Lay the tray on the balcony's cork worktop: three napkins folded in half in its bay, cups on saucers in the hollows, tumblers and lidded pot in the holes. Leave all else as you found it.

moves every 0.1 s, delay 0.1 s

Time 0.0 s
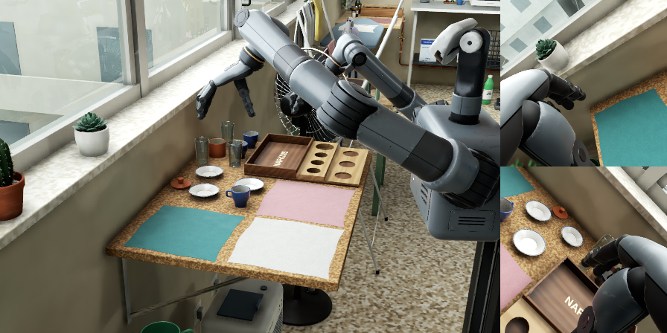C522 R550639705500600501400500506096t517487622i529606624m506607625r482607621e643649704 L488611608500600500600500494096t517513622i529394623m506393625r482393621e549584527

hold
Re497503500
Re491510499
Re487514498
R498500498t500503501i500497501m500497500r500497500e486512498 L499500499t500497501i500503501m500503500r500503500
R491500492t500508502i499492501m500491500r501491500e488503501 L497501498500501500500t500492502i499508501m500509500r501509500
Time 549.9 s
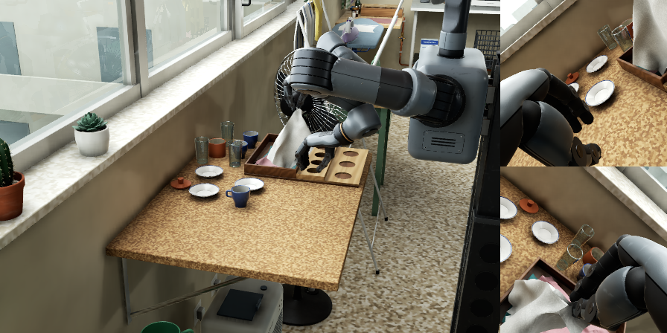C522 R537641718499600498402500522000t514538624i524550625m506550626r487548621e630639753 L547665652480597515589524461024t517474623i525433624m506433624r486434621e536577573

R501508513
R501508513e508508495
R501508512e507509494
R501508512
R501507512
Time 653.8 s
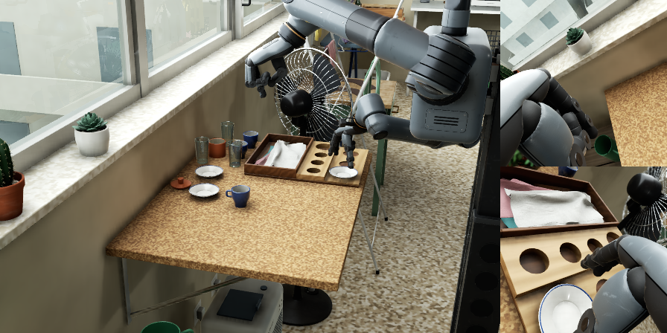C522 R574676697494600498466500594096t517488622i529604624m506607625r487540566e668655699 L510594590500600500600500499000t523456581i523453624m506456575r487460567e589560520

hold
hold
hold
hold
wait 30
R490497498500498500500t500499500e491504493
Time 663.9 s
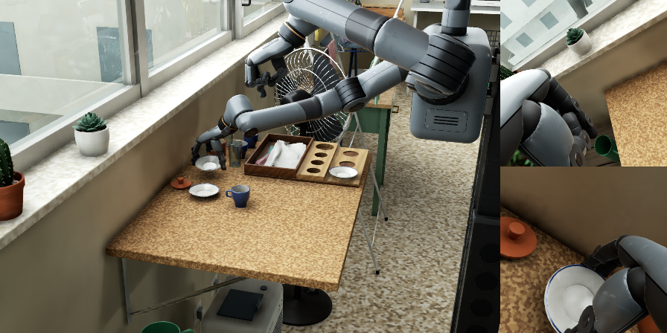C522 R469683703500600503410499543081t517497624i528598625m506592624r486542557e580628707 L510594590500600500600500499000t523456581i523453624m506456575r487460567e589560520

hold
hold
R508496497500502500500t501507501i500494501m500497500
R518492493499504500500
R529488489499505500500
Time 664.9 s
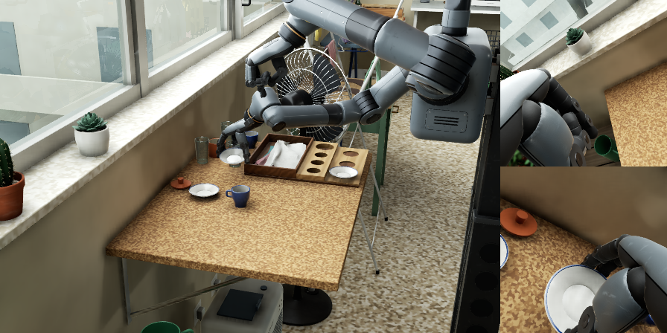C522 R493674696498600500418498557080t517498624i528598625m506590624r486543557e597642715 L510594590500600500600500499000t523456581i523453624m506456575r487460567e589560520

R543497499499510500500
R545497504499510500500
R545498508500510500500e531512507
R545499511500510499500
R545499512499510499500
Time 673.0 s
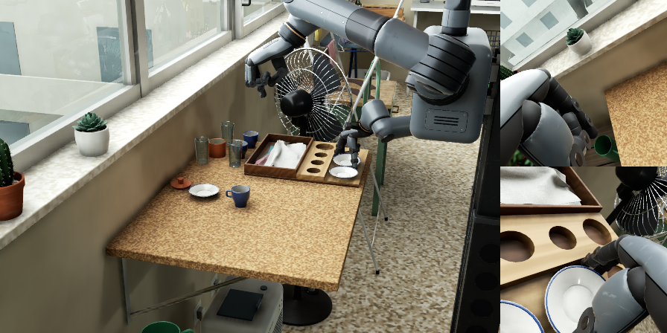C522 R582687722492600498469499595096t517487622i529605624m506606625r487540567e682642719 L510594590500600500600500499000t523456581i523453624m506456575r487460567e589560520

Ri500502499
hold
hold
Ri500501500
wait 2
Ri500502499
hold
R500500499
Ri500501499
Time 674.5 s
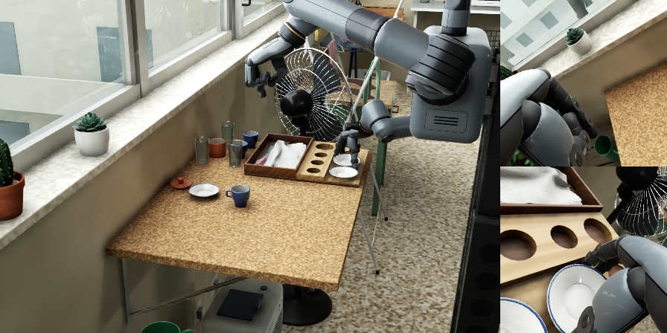C522 R582688721492600498468499595096t517487622i529604624m506606625r487540567e682642718 L510594590500600500600500499000t523456581i523453624m506456575r487460567e589560520

R500500500i500501500
hold
hold
hold
R500500499t500501500m500499500
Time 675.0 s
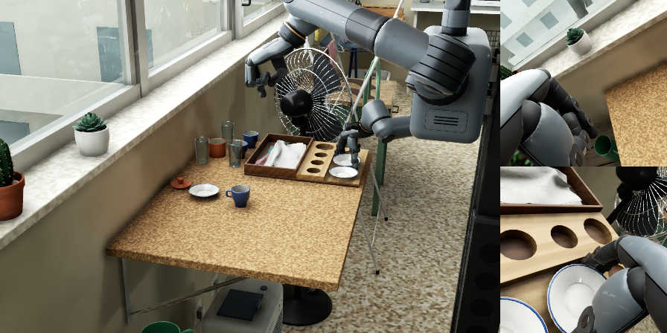C522 R582687721492600498468499595096t517487622i529606624m506606625r487540567e682642718 L510594590500600500600500499000t523456581i523453624m506456575r487460567e589560520

Rt500505502i500498501m500497501r500500499
R501500499t500510503i500495502m500494501r500500497
R501500499t500511503i500494502m500494501
R500500498t500508502i500494502m500495500r500500497
Rt500495498i500502499m500502499r500500503
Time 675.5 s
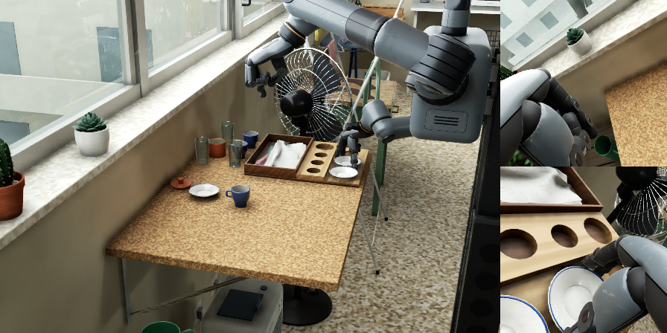C522 R582687721492600498468499595087t517497625i529601625m506601625r487540564e682642718 L510594590500600500600500499000t523456581i523453624m506456575r487460567e589560520

Rr500500503
R501500499i500503499m500503499
Ri500503499
Rt500499500i500503499
Rm500499500
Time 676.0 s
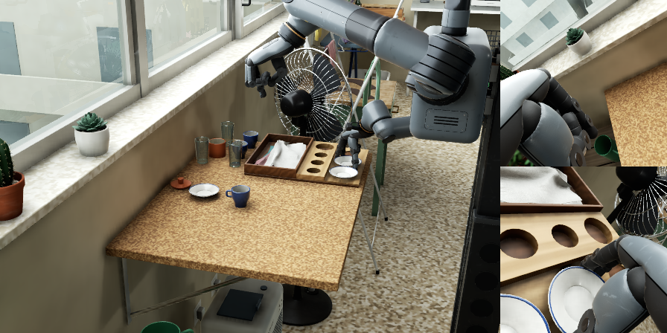C522 R582687720492600498468499595096t517490623i529603625m506604624r487540566e683642718 L510594590500600500600500499000t523456581i523453624m506456575r487460567e589560520

hold
Ri500502499
hold
Rt500499500i500503499m500501500
R500499501t500496499i501507497m500503500
R500499502t500497499
R500498502i500503498
R500496502
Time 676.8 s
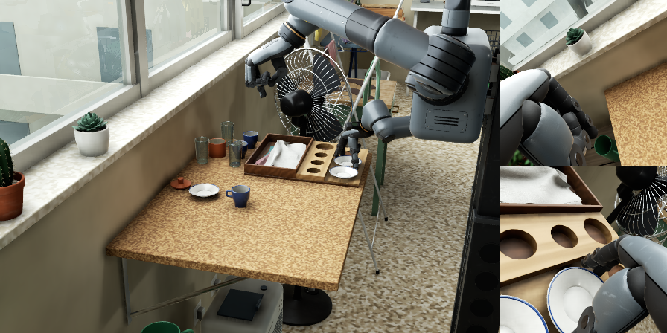C522 R582687721492600498468499595096t517488622i529605624m506606624r487540566e683642718 L510594590500600500600500499000t523456581i523453624m506456575r487460567e589560520

R500493502i500501499
R500489501
R499485499
R497481498
R495481498
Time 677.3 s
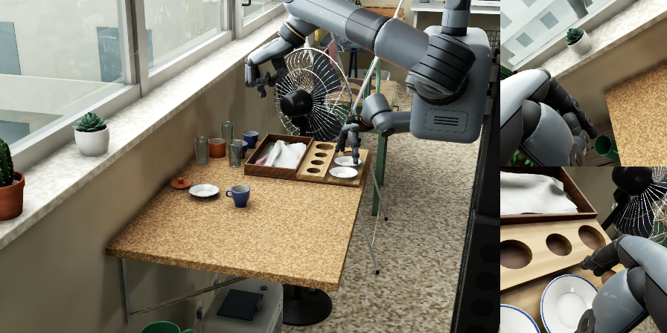C522 R582680721492600498468499595096t517487622i529602625m506606624r487540566e682642718 L510594590500600500600500499000t523456581i523453624m506456575r487460567e589560520

R494482497e490505503
R496489498e493503503
Re497501502
hold
hold
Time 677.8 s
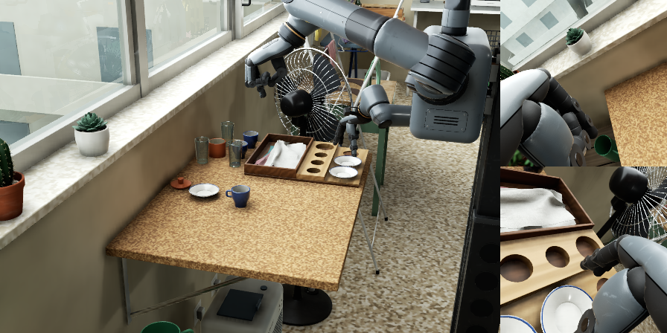C522 R580675720492600498468499595096t517487622i529602625m506606624r487540566e679644719 L510594590500600500600500499000t523456581i523453624m506456575r487460567e589560520

hold
hold
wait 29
R491498494500497500500
R480495488500494500500
R467493482501491499500
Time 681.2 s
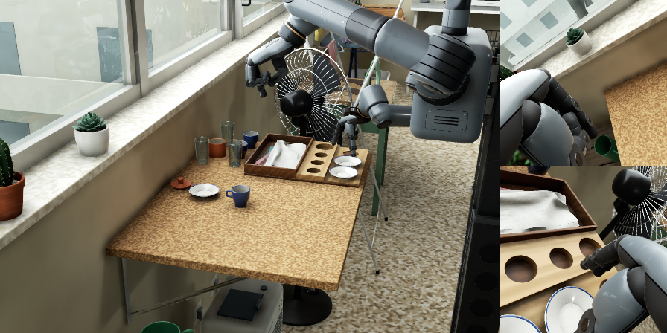C522 R576674718492600498464499593096t517487622i529602625m506606624r487540566e674646719 L510594590500600500600500499000t523456581i523453624m506456575r487460567e589560520

R459492478501488498500
R455491476501486498500
R455492476501486499500e447512504
R455493476501486499500e449507503
R456494477500487499500e451504500
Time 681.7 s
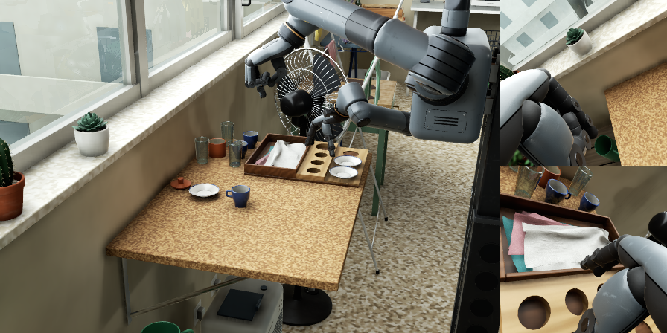C522 R553670705496600499443498582096t517487622i529602625m506606624r487540566e646654721 L510594590500600500600500499000t523456581i523453624m506456575r487460567e589560520

R456496478500487499500
R455498478501486499500
R454498479501486499500
R453499479500487500500
R453501480500487500500
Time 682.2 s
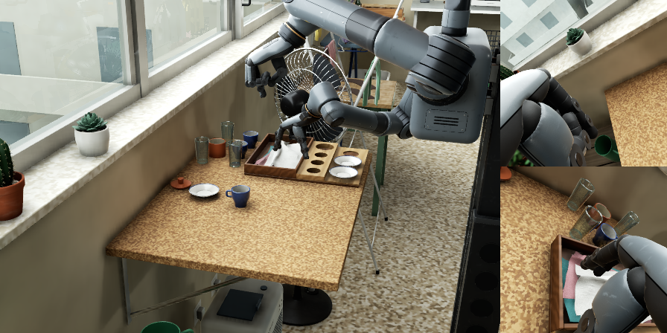C522 R528669693499600500424499565096t517487622i529602625m506606624r487540566e622653718 L510594590500600500600500499000t523456581i523453624m506456575r487460567e589560520

R453501480500487500500
R453501481500487501500e463486495
R453502481500487501500e465484495
R453503482500487501500e465484492
R452503482500487501500e466483490
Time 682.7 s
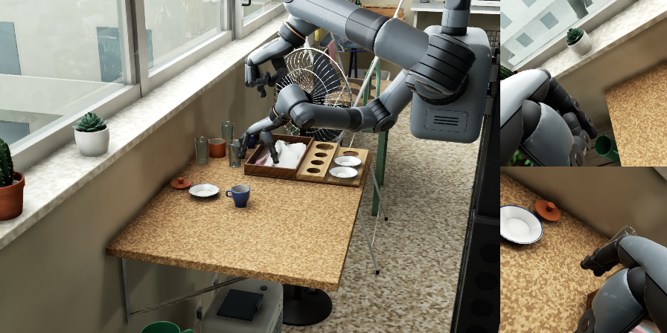C522 R502670682500600501410499545096t517487622i529603625m506606624r487540566e601645713 L510594590500600500600500499000t523456581i523453624m506456575r487460567e589560520

R453503482500487501500
R454504482500487501500e467475491
R456507483500488501500e465467497
R457510485500489501500e467467493
R462515488500491501500e474475482
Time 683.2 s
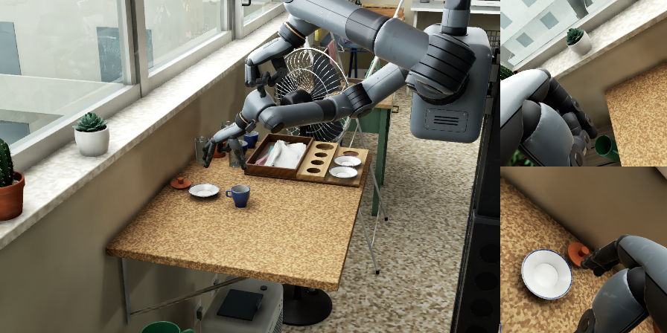C522 R478673672500600503403499523096t517487622i529603625m506606624r487540566e582630708 L510594590500600500600500499000t523456581i523453624m506456575r487460567e589560520

R467519489500492501500
R476517492499495501500
R484512495499497501500
R493507497
R498503500500499501500
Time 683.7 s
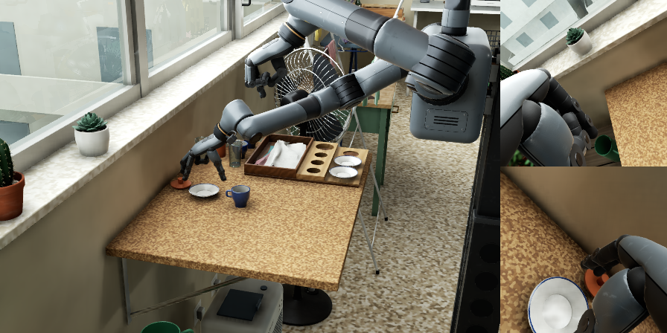C522 R466680667500600503401500514096t517487622i529603625m506606624r487540566e575623697 L510594590500600500600500499000t523456581i523453624m506456575r487460567e589560520

hold
hold
hold
hold
hold
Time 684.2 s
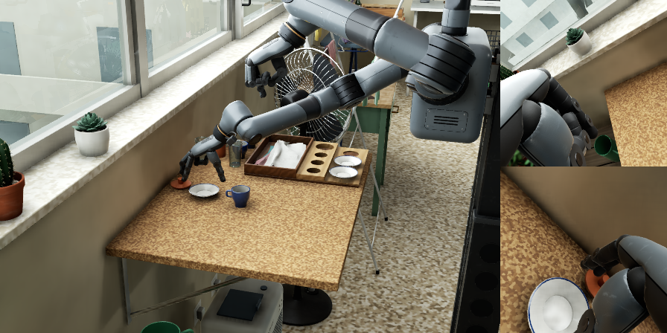C522 R466680667499600503401499513096t517487622i529603625m506606624r487540566e575623696 L510594590500600500600500499000t523456581i523453624m506456575r487460567e589560520

R501500500
hold
hold
hold
hold
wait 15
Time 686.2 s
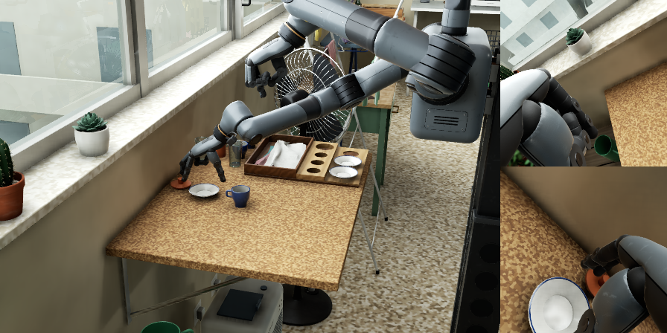C522 R466680667499600503401499513096t517487622i529604624m506606624r487540566e575623696 L510594590500600500600500499000t523456581i523453624m506456575r487460567e589560520

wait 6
R500505499
R501511499
R501514498
R501513498
R501511499
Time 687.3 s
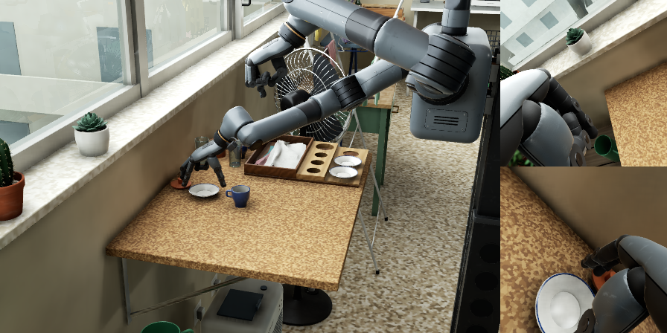C522 R466686666499600503401499513096t517487622i529604624m506606624r487540566e575624693 L510594590500600500600500499000t523456581i523453624m506456575r487460567e589560520

R500510500
R500508500
R500506500
R500505501
R500503500
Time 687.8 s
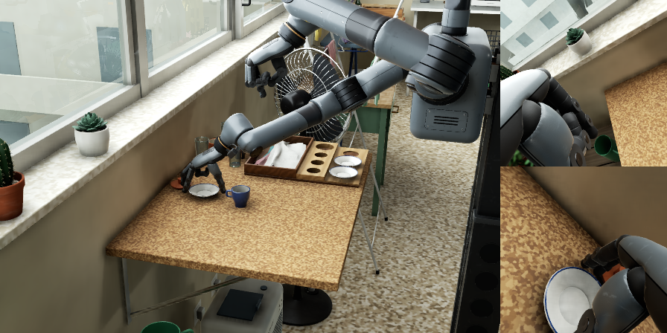C522 R466690667499600503401499513096t517487622i529604624m506606624r487540566e575624691 L510594590500600500600500499000t523456581i523453624m506456575r487460567e589560520

hold
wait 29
Rt500511502i500495501m500494501
hold
Rt500510501m500495500
Rt500501501i500504499m500496500
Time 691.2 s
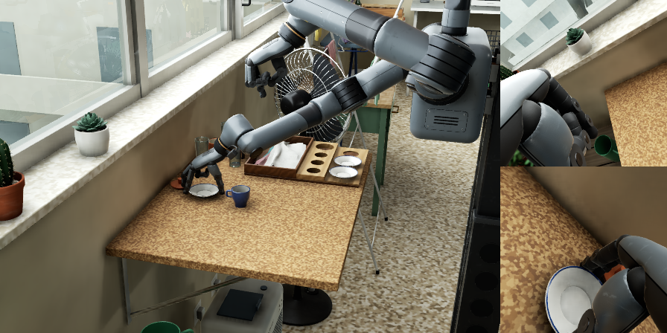C522 R466690666499600503401499513089t517495623i528599626m506601625r487540566e575624690 L510594590500600500600500499000t523456581i523453624m506456575r487460567e589560520

R501500501m500496500
Rm500495500
Rt501500500m500496500
Rm500501500
Rt500505501i500498501m500499500r500500499
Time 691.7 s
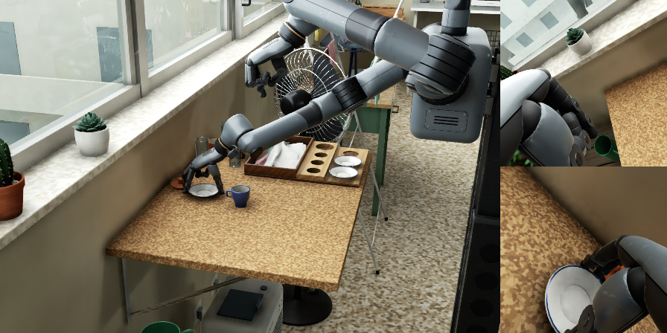C522 R467690667499600503401499513089t517494624i529603625m506597625r487540566e575624691 L510594590500600500600500499000t523456581i523453624m506456575r487460567e589560520

Rt500509502i500495501m500497500r500500497
Rt500510502m500496500
Ri500497501m500495500r500500497
Rr500500497
Rt500507501i500496501r500500497
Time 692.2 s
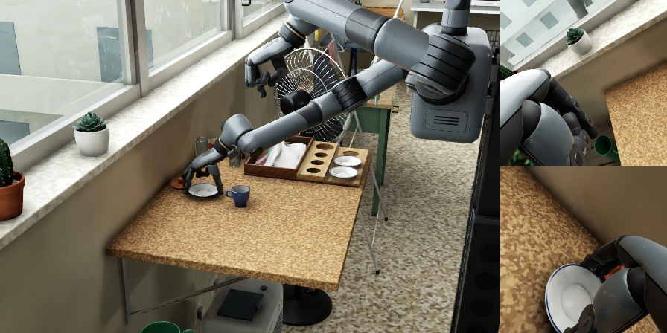C522 R467690667499600503401499513085t517497625i528601625m506597625r487540563e575624691 L510594590500600500600500499000t523456581i523453624m506456575r487460567e589560520

Rr500500497
Rr500500497
R500500500
Ri500497501r500501498
hold
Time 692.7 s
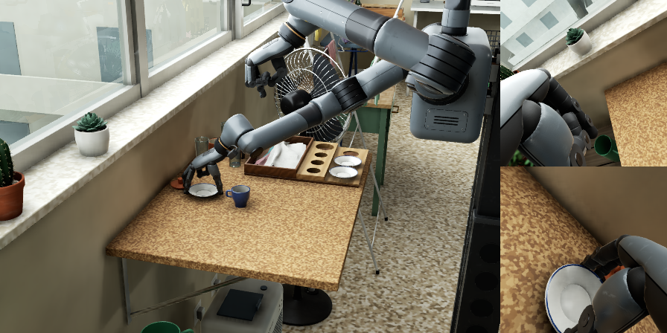C522 R467690667499600503401499513085t517497624i528600625m506596625r487540559e575624691 L510594590500600500600500499000t523456581i523453624m506456575r487460567e589560520

hold
Rr500501499
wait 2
R501490500
R503480501500501500500
R512473506499504500500
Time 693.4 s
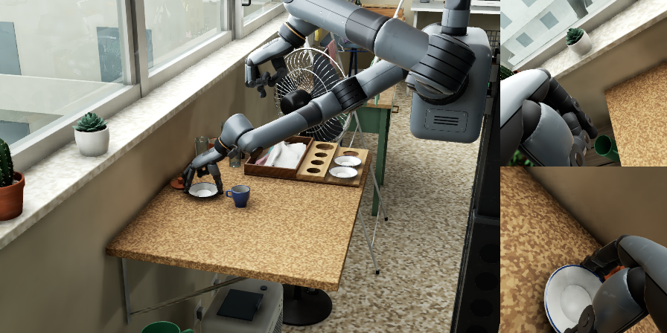C522 R467687667499600503401499513084t517497624i528600625m506596625r487542557e576624694 L510594590500600500600500499000t523456581i523453624m506456575r487460567e589560520

R522471512499507500500
R531473519500508500500e519516540
R538478523500509499500
R539487524499509499500
R537494523499510499500
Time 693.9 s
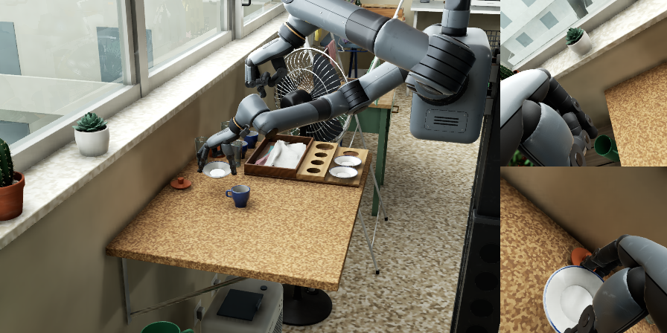C522 R481674675499600502404498527084t517497624i528600625m506595625r487542557e587634714 L510594590500600500600500499000t523456581i523453624m506456575r487460567e589560520

R537498522499510499500
R538498523499510500500
R538498524499510500500
R539498525499510499500e531510519
R540498526499510499500e532508519
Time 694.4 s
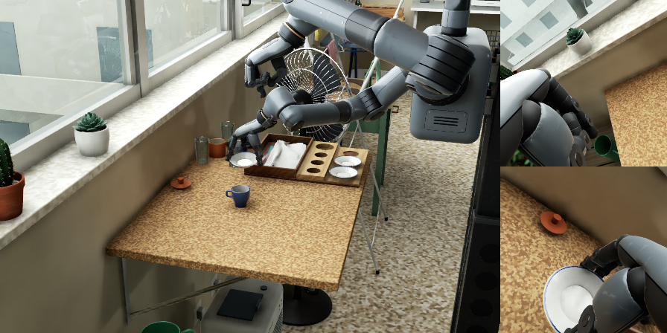C522 R501672688498600500410498544084t517497624i528600625m506595625r487542557e603642725 L510594590500600500600500499000t523456581i523453624m506456575r487460567e589560520

R540499526500510500500
R540500526500510500500t502507501r500501499
R540500526499510499500
R540500526499510499500
R540500526499510500500
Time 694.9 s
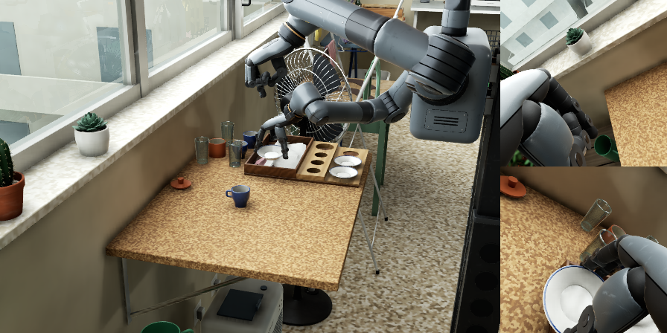C522 R521671701497600499419498558084t518497624i528600625m506595625r486543556e619645731 L510594590500600500600500499000t523456581i523453624m506456575r487460567e589560520

R539500526499510500500e538499511
R539501526499511500500e538496510
R539502526500511500500t499506501i500496501
R539502527500510500500
R538502527500510500500
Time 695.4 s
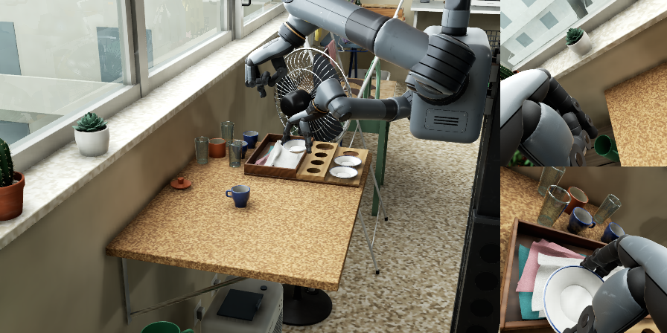C522 R544672717495600498433498574084t518497624i528600625m506595625r486543556e646644737 L510594590500600500600500499000t523456581i523453624m506456575r487460567e589560520

R538502527500510500500
R539503527500510500500
R538504526499510500500
R538505525499511500500e541483497
R538505524500510500500
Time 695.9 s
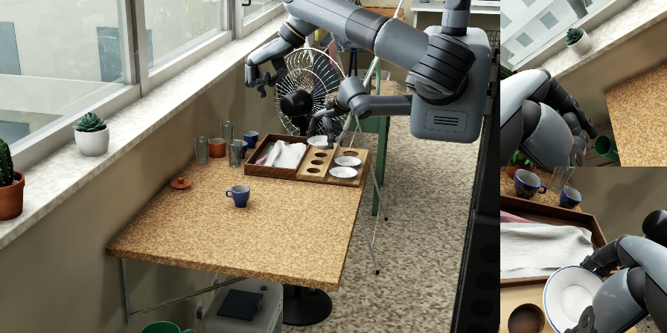C522 R565673732494600497448499586084t517497624i528600626m506595625r486543556e669637737 L510594590500600500600500499000t523456581i523453624m506456575r487460567e589560520

R538506523500510500500
R537507522500510500500
R534510518500509501500
R529513514500508501500
R521513510500506501500
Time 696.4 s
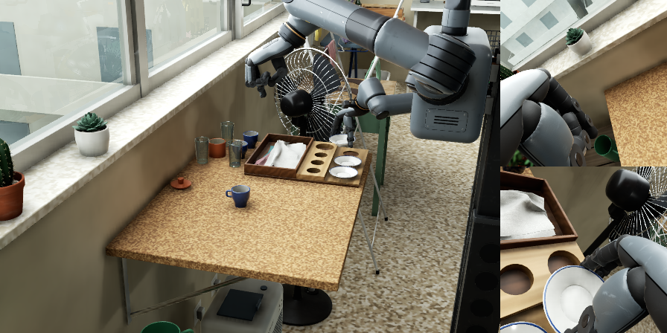C522 R584677743492600497464500593084t517497624i528600625m506595625r486543556e688628730 L510594590500600500600500499000t523456581i523453624m506456575r487460567e589560520

R514510507
R508506504500502500500
hold
hold
hold
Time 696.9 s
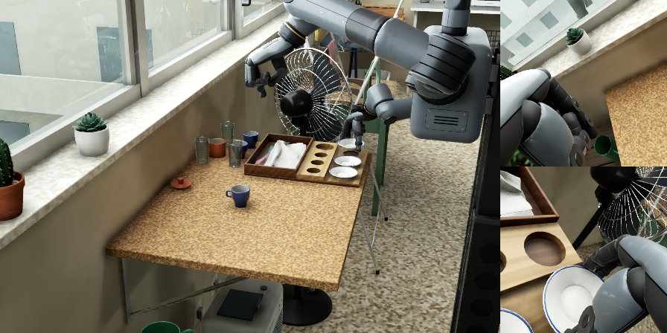C522 R589681746491600498469500595084t517497624i528600625m506595625r486543556e692626727 L510594590500600500600500499000t523456581i523453624m506456575r487460567e589560520

hold
R500503499
R500506499e498500503
R499508499
R500508499
R500507500
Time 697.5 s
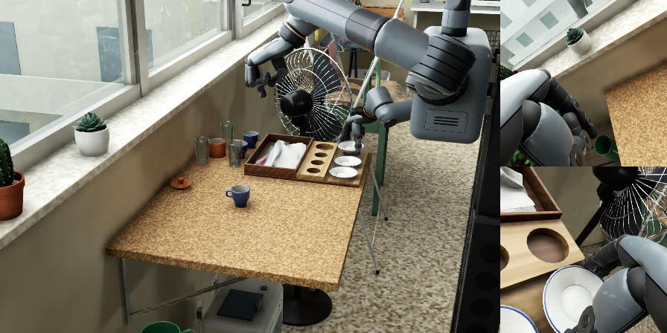C522 R589684745491600498469500595084t517497624i528600625m506595625r486543556e691627728 L510594590500600500600500499000t523456581i523453624m506456575r487460567e589560520

R500506500
hold
R501502500
Rt501507501
hold
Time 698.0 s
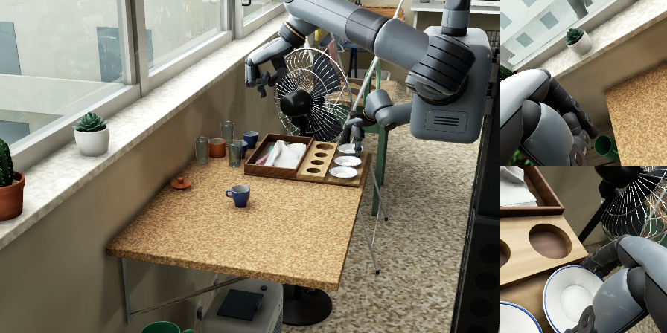C522 R589686745491600498469499595084t517497624i528600625m506595625r486543556e691628727 L510594590500600500600500499000t523456581i523453624m506456575r487460567e589560520

hold
R500500500
R500502500
hold
R500502500
R500502500
